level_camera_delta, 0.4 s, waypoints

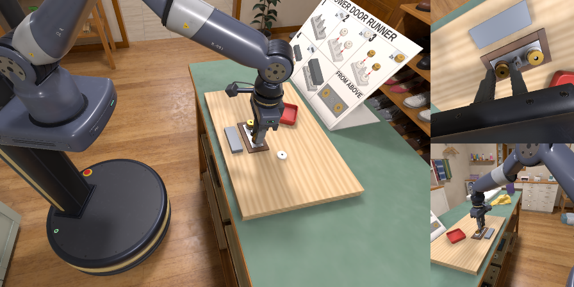R 127 497 451, -1 100 0, -9 0 100, 26. Base. Camera 567, 1 77 64, 100 -2 0

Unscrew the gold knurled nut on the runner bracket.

R500500500499610501500 B500500500
